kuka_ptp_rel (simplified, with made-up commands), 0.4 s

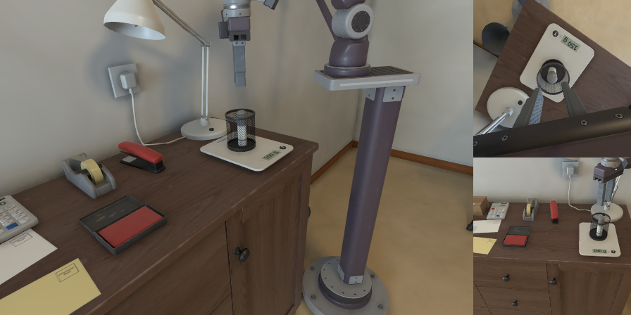R joints -6 22 24 119 -14 41 39, 433 98 204, 1 0 -100, 0 100 0, 35. Camera 492 833 353, -5 -89 -45, -100 8 -5

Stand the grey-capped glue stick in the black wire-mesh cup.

PTP_REL {A1 0.20, A2 -0.45, A3 0.23, A4 -0.48, A5 0.37, A6 0.89, A7 -0.34}
